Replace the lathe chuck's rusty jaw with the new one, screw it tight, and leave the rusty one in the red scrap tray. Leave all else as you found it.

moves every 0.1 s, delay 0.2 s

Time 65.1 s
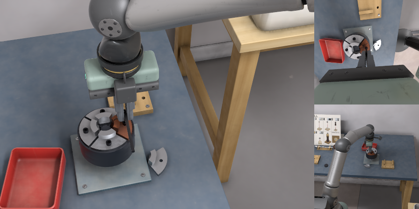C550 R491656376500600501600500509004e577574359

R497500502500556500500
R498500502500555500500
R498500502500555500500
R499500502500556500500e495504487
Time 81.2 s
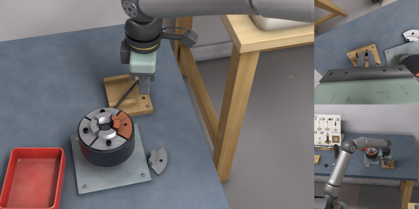C550 R499679413500600500495500400009e566584364

R500500500500500500497
R500500500500500500497
R500501500500500500497
R500505500500500500497
R500509500501499500497
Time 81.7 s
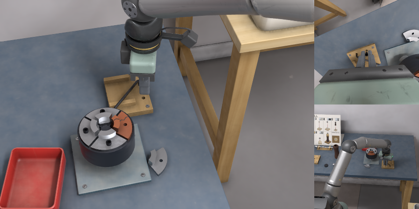C550 R499679413500600500495500400009e566584364

R500510500501499500497
R500509500500500499497
R500508500500500499497
R500507500500500500497
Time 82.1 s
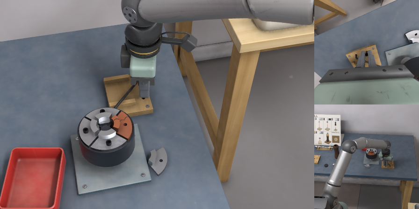C550 R499682413500600501496501400009e565585364

R500503500500500501497
R500501501500500500497
R500500500500500500497
R500500500500500500497
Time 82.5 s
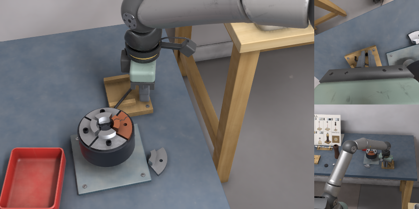C550 R499685413500600500496500400009e565586365

R500500500500500500497
R500502500500500500497
R500503500500500500497
R500502500500500500497
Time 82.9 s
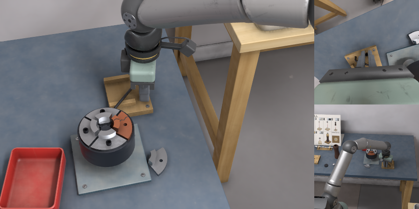C550 R499685413500600500496500400009e564586365

R500501500500500500509
hold
hold
hold
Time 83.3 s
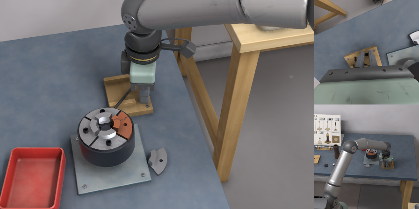C550 R499686413500600500496500400018e564587365

R500499500
R500493500
R500486499500501500506
R499479497500504500500
R497473493500509500500
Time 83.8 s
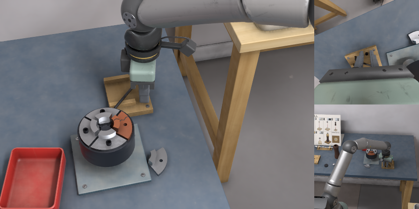C550 R499684413500600500496500400021e565586365

R494466482500518500500
R491462471500527500500
R488463464500535500500
R487467461500541500500
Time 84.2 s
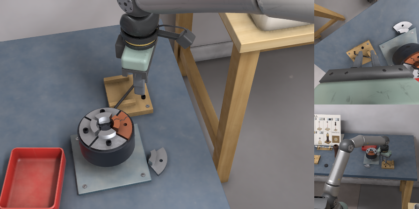C550 R498673409500600500481500402024e568582361

R487472459500545500500
R486477458500545500500
R487488461500541500500e496505473
R489498465500534500500e495507476
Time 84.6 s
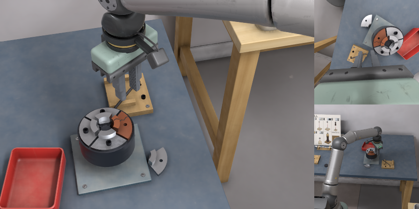C550 R491657389500600501422500437024e569579349

R493506478499523500500
R497510492499512500500
R499507499
hold
